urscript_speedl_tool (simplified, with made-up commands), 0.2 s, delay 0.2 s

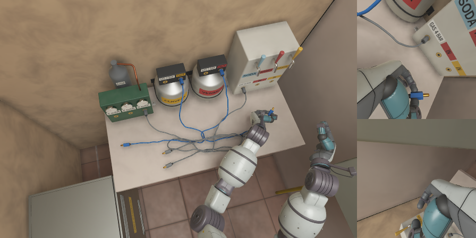R 575 884 338, -10 -25 96, 63 73 26, 17, tips 24 32 133, 25 85 136, 9 54 93. L 495 1169 490, 87 29 39, 47 -70 -53, 3, tips 20 -40 133, 29 -70 134, 9 -56 78. Base. Camera 1243, 0 93 37, 100 0 0

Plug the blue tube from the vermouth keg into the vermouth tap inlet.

right: speedl(in_tool([0.000, 0.000, 0.000, 0.00, 0.00, 0.00]), a=5)
right: rq_move(219)
right: set_thumb([0.000, 0.000, 0.000])
right: set_index([0.000, 0.000, 0.000])
right: set_middle([0.000, 0.000, 0.000])
left: speedl(in_tool([0.066, -0.043, 0.020, 0.20, 0.40, -0.60]), a=5)
left: rq_move(255)
left: set_thumb([0.002, 0.005, 0.003])
left: set_index([0.000, -0.007, 0.005])
left: set_middle([0.000, 0.000, 0.000])
set_base([0.000, 0.000, 0.00])
